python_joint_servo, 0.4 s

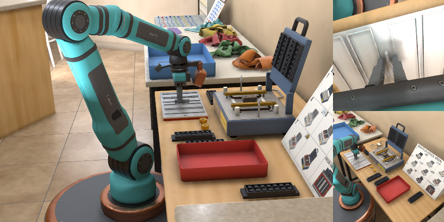R joints -71 -27 140 0 66 46, 158 280 31, 0 0 -100, -41 91 0, 18. Camera 764 -1367 639, -35 87 -35, 93 36 -3
arm.servo_j([-1.238, -0.464, 2.446, -0.001, 1.159, 0.811])
arm.gripper.move(0.018)

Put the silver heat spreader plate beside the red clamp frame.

arm.servo_j([-1.205, -0.474, 2.408, -0.001, 1.207, 0.777])
arm.gripper.move(0.028)
